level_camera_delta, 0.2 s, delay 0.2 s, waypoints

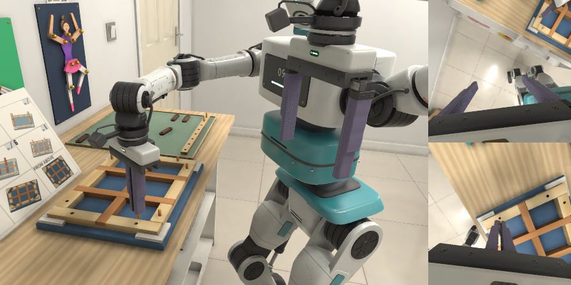R -160 455 635, 0 100 0, -70 0 72, 6. L 163 224 479, 0 100 0, -38 0 92, 128. Base. Camera 537, 1 41 91, 100 -3 0

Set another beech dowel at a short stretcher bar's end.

R495504495500500500494 L500500500 B500500500
